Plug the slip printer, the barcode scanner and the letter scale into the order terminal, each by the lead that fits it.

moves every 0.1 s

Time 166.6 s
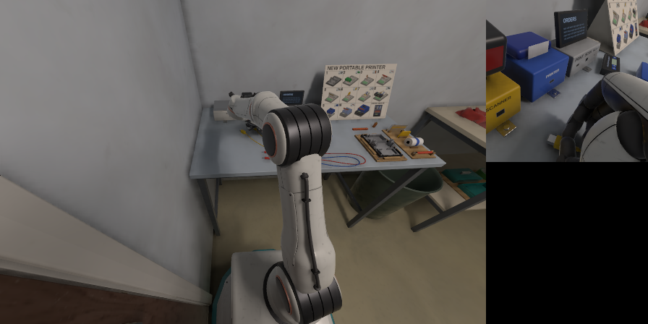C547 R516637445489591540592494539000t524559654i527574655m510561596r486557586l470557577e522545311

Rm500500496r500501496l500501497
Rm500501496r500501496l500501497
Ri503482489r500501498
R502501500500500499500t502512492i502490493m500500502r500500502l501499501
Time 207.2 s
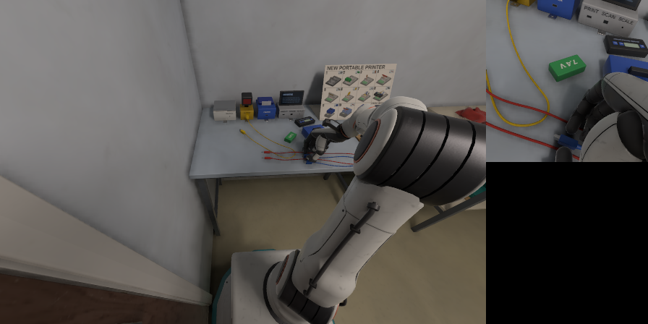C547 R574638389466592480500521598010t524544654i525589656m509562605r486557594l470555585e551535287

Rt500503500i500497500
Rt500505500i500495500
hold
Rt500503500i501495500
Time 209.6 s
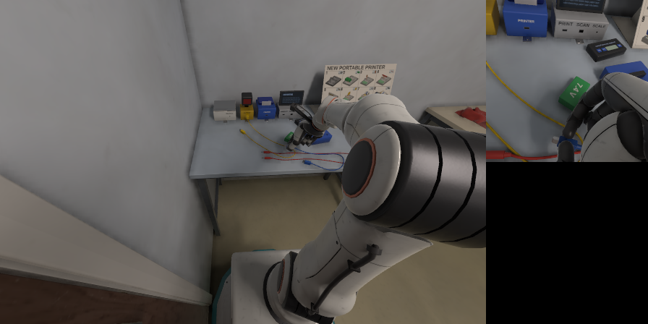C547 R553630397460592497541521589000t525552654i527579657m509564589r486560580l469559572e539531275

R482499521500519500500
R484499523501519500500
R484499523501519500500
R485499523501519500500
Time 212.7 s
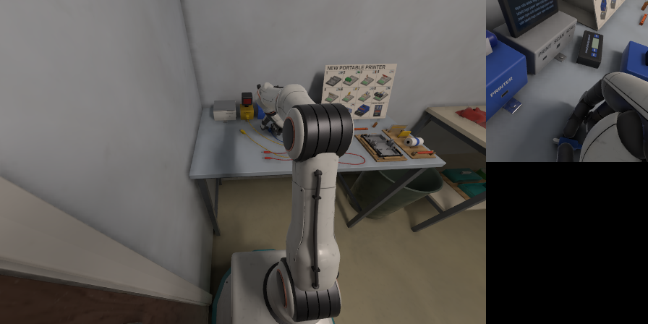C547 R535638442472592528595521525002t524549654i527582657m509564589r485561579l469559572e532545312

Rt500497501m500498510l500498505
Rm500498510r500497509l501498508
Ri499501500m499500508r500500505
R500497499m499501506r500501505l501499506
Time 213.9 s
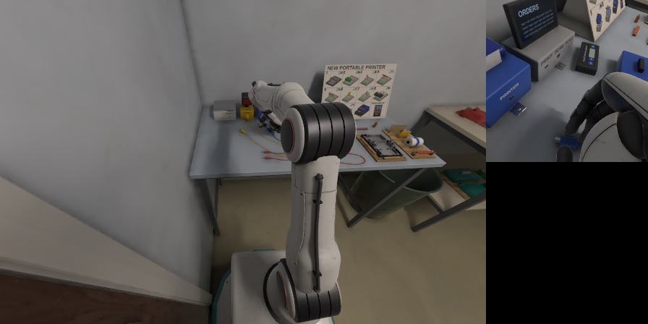C547 R533633442477592533596515526007t524546655i525587656m509561605r486557593l470556585e530543309

R503500499501498500500t500505500i500495500
R506501499501496500500
R507501498501495500500t500504500i501495500
R506501498501495501500t500503500i501496500
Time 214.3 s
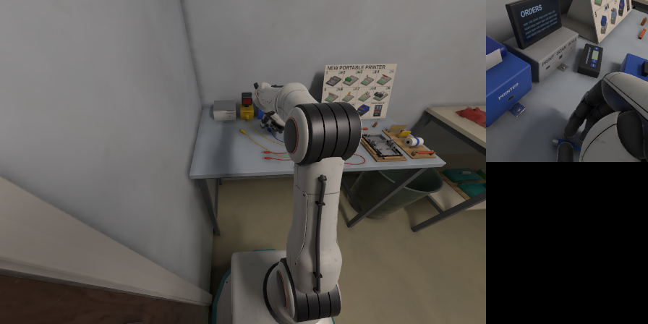C547 R534633441476591532594514531000t524551655i525583657m509561605r486557593l470556585e531542307

R506501499501495501500t500498500i500499500
R506501499502495500500t500502498i500496498m500500499r500500499l500500498
R506500499502495500500t500501500i500499500m500500501r500500501l500499500
R505500499501495501500t500502499i500497499m500501500r500499500l500500499
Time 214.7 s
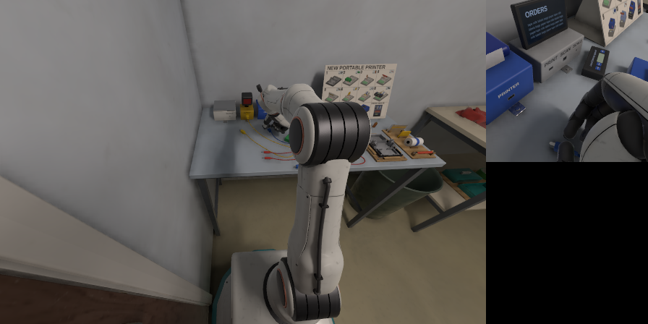C547 R536634441473591532591514538000t524552654i526580656m509561604r486557593l470555584e533541306

R504501499t501506498i501494497m500501497r500500497l501501497
R502501499t500501500i500499500m500500501r500500501l501500500
R501501499t500502500i500498500m500500499r500501499l501500499
R500501499t499498502i499503502m500500503r500500502l500500502
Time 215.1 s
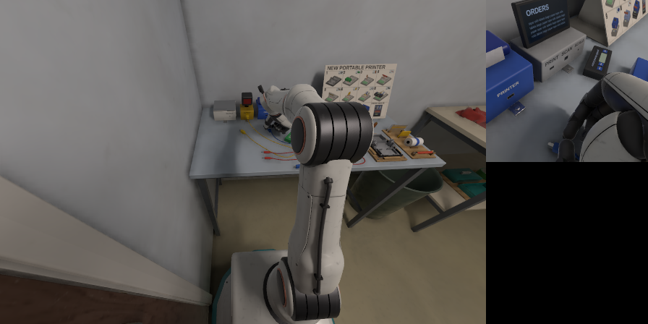C547 R537635441471590532590515540000t525555653i526578656m509561603r486557592l470556583e533541305

R500501499
Rt500498501
hold
hold
R501500499
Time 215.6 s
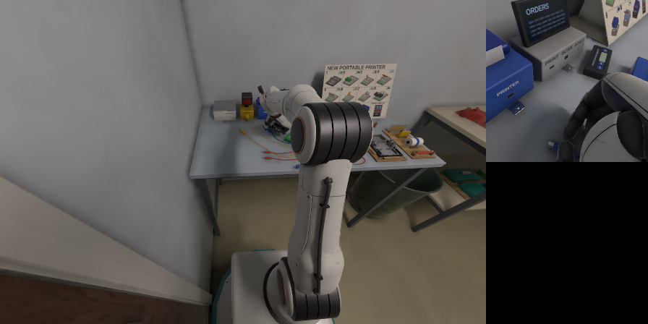C547 R537635441471590532590515540000t524553655i526580657m509561606r486557594l470556584e533541306

R501502499
R500503499
R500502499i501500500m499500500
R500501499
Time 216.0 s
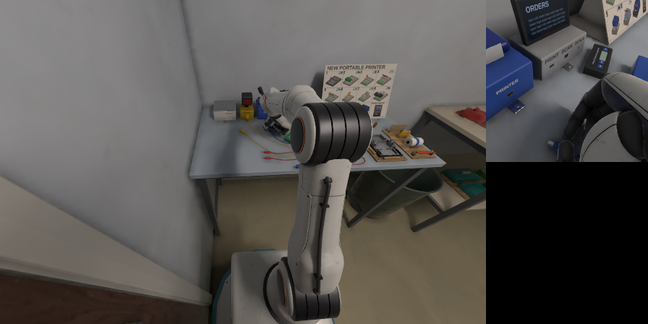C547 R537636441471590532590515540000t525553654i526580657m509561606r486557594l470556584e533541306

hold
Ri499500500
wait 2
R498500498
R497500498t499499502
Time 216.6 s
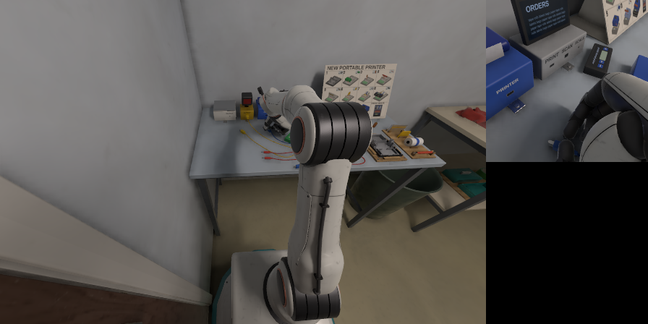C547 R537636441471590532590515540000t525554654i526580657m508561605r486557594l470556584e533541306

R495500497i501500500
R495500497
R495501496501500498500
R495502497502500497500
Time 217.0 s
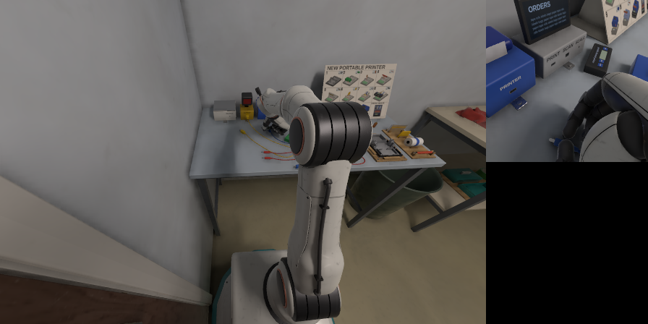C547 R535636440473591533591512540000t525554654i527580657m508561606r486557594l470556584e533541305

R494502497502500496500i499500500
R495502497502500495500t498498501
R495501497503500493500t499500500
R495500497503500493500t500501499
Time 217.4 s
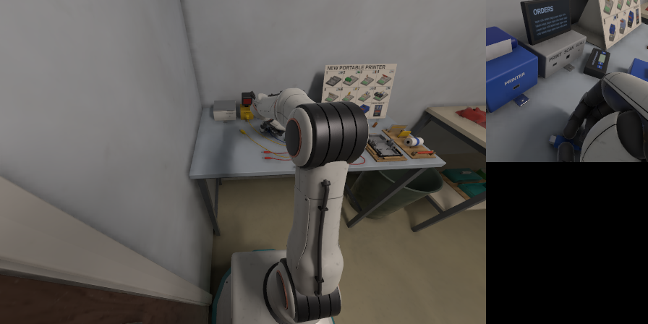C547 R533637439481591536591503541000t523552656i526580657m508561605r486557594l470556584e531541304

R495500497502500495500t501501499
R496501498501500499500
R499501499498500505500
R502500500495500511500
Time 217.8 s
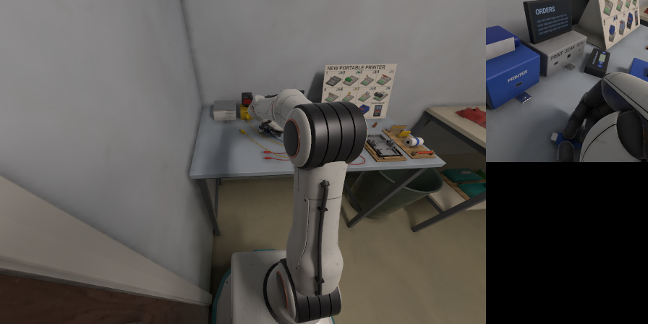C547 R532638439479591535591506540000t524553655i526580656m508561605r486557594l470556584e530541304

R504500500493500515500
R503499500493500515500
R502499499496499510500
hold
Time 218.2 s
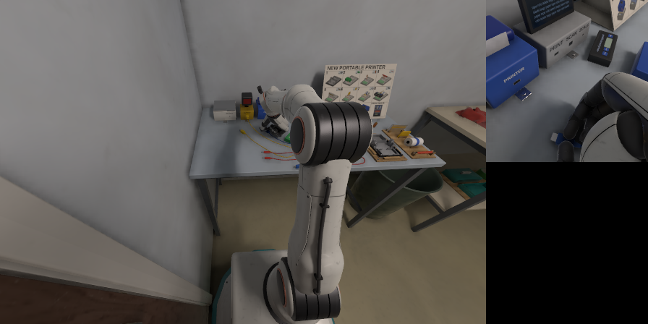C547 R531637439464589528589523540000t524553655i526579656m508561605r486557594l470556584e533541306

hold
R500500499i499502502
Rt500503500i500499501
R501501500t500505500i501496501
Rt500505500i501495500m499501500
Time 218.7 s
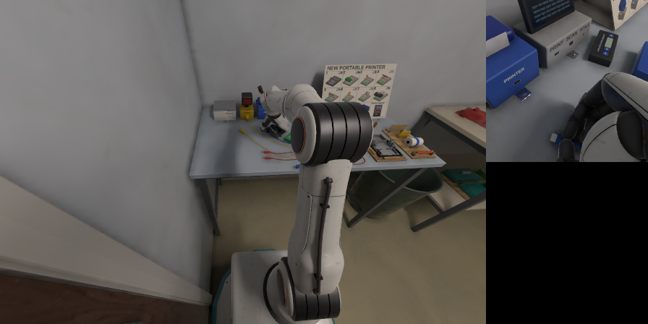C547 R532637439463589528588524540000t524557655i527577657m508561605r486557594l470556584e533541306

R502501500501500498500t500500499i501500500
R501501500502500494500t501506497i501495497m500500498r500500498l501500499
R500501498505500489500t501503499i500498499m500500495r500500496l501500496
R499501497507501485500t501509496i501492496m501500495r500500496
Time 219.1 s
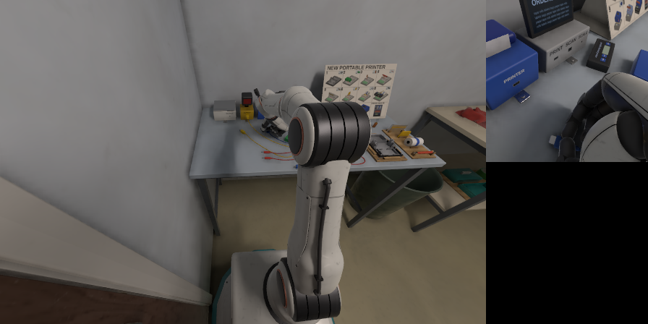C547 R533638439474591533590512541000t525558654i528575656m508562601r486557591l470556582e532541305

R497501497507500484500t502516491i502485491m501500495r500500496l501500496
R497501498507500486500t503520488i503481488m501500496r500500496l501501496
R498501499505500491500m501500496r500501496
Rt504519490m500500496r500501496l500501497
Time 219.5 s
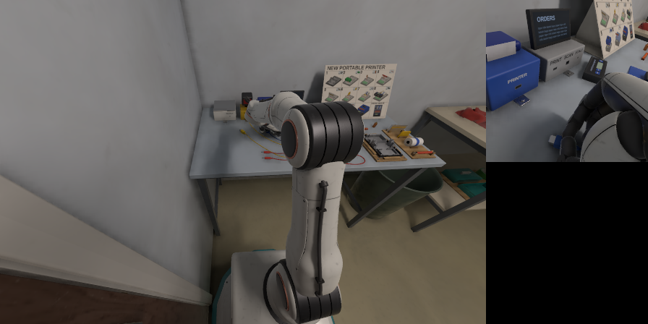C547 R533638439489591540591493541000t524560653i527574655m509562596r486557586l470557577e529541304

Rm500500496r500501496l500501497
Rm500500496r500501496l500501497
Rm500501496l500501497
Rt504517490i504483489r499501498
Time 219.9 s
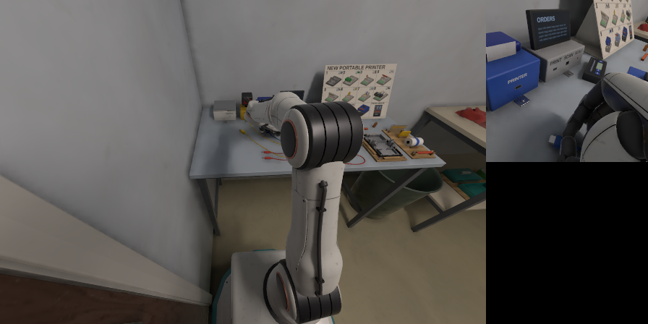C547 R533638439489591540591493541000t524560653i527574655m509562591r486558582l470558574e529541304

R502500500500499499500t502509494i502491493m500500503r499500502l501499502
R503499501500497499500t501495499i500505499m500500507r500499506l500499505
R505499502499498502500t500486502i499513502m500499512r500499512l501498509
R506499502498500506500t500486503i499513503l500498507
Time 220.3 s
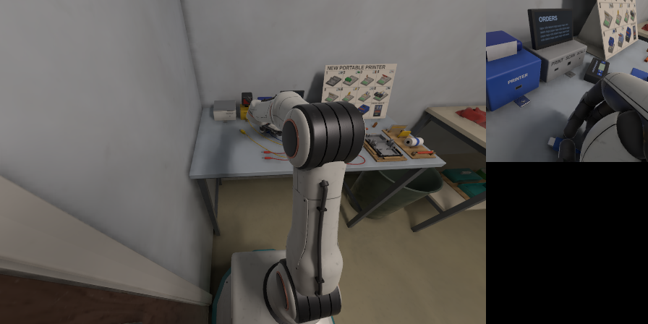C547 R534638440488591539590494543000t525555652i527580655m509562598r486557588l470557579e529541304

R506500501496500510500t500489503m500500507l500499505
R505500501495500511500
R503500501496500508500t499496503i499500500l501500502
hold
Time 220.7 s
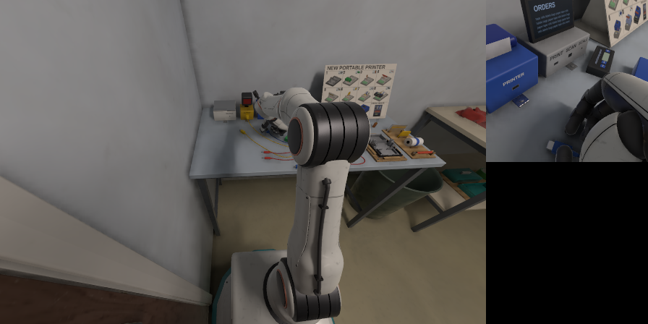C547 R535638441475591533590509543008t525546654i525588657m509562605r486557594l470556584e532541305

Rt499500502i500499500
Ri500499500
Rt499501501
R502501499498500504500t500501499i500499499m499500500
R502502499495500510500t500506497i501495497m499500498r500500498l500500498
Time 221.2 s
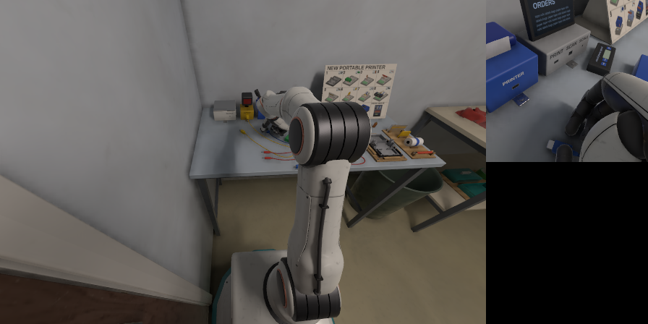C547 R535638441473591532590512543006t525547655i525587657m509562605r486557594l470556585e533541305

R502502499495500510500t501511495i502489495m500499495r500500496l501500496
R500500499497500507500t502516493i503485492r500500496
R499499499499500504500t501511496i502489495m500500495r500500496l501501496
R499498499t499492504i498508505m500501503r500500503l500500502
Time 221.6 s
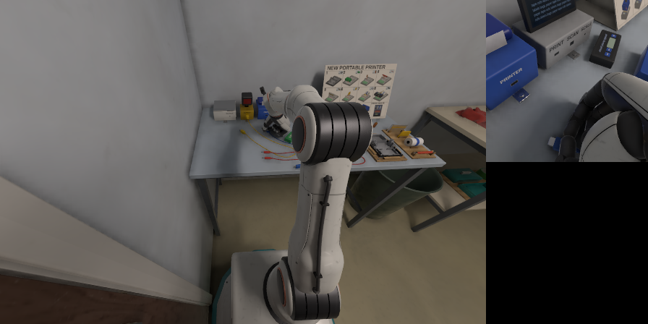C547 R534639440462589527588524542000t526559650i528575651m509561599r486557589l470556580e534542307

Rt499491505m500500503r500500503
Rt499492504m500500503r500500503
Rt499496503m500500503r500500502l500500502
Rt499497502
hold
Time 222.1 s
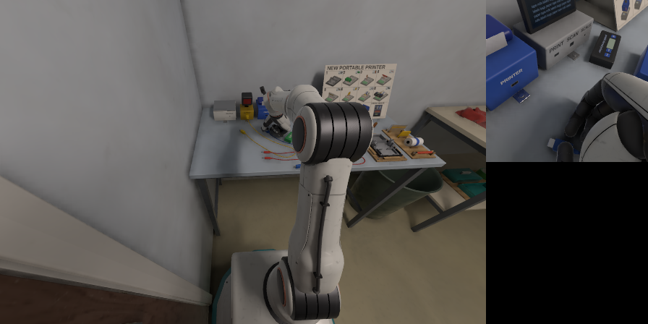C547 R534638440462589527587525542002t525550654i525585656m509561605r486557594l470556585e534542307

hold
Rt499498501
hold
hold
hold
Rt498499502
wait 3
Rt499500500
Rt500502499r500500499l500500499
Rt501504498i501497498m500500497r500501497l501500497
Rt501506497i501495497m500500495r500500496l501501496
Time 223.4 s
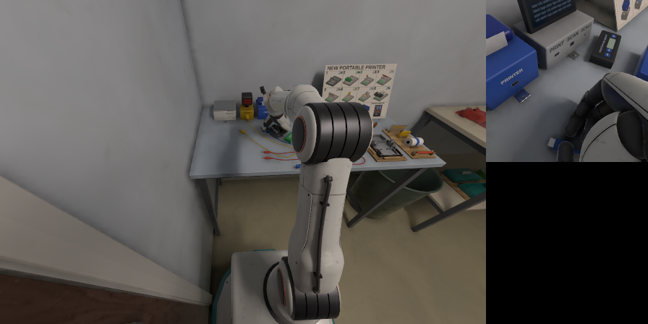C547 R534638440462589527588525542000t525553653i526583655m509561603r486557591l470556582e534542307

Rr500500496l501501496
Rt500504499m500500495r500500496l501501496
Rt499495503i499504503m500500503r500500503l500499504
Rt499493504m500500507r500500503l501498504
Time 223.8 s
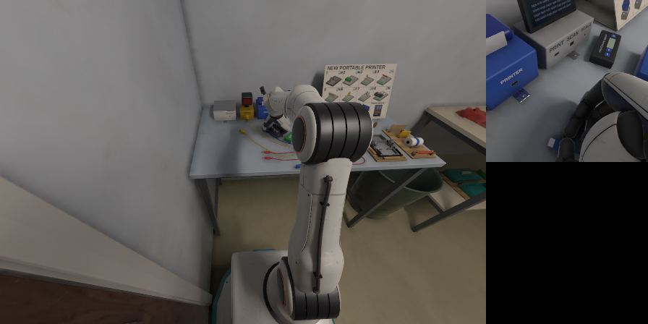C547 R534638440462589527588524542000t525556652i526581654m509561599r486557589l470556580e534542307

Rt498492504r499500503l500499504
Rt499494503r499500503l500500502
Rt499495502
Rt499496502
hold
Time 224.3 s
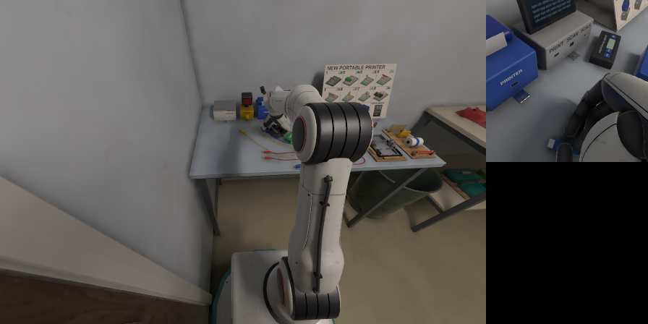C547 R534638440462589527588524542002t525549655i526584657m509561606r485557594l470555585e534542307

Rt498498502
R499501498500499500500t499497501i500501500
R498502498500498500500
R498502498500497500500t499498501
R497501497
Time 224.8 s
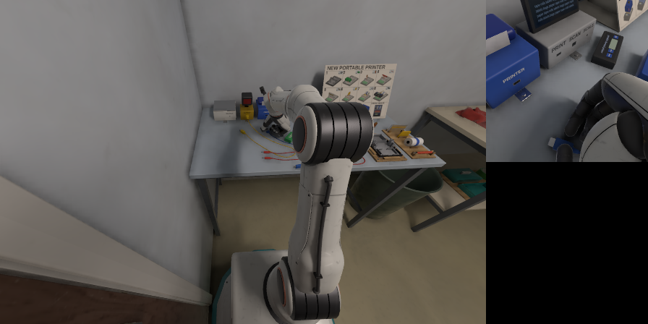C547 R533638440461588526586524544004t525548655i526585657m509561606r485557594l470555585e534542306

R496502497500499499500
R496502497502500496500t499500501
R498502497504500491500t499501501
R498500497507500487500t500502500
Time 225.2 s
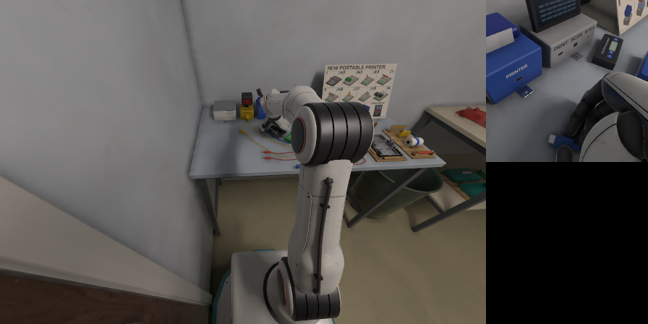C547 R532639439467590528587517545005t524547656i526585657m509561606r485557594l470555585e533541305

R497497497508500486500t501502499
R497497498506500491500
hold
hold
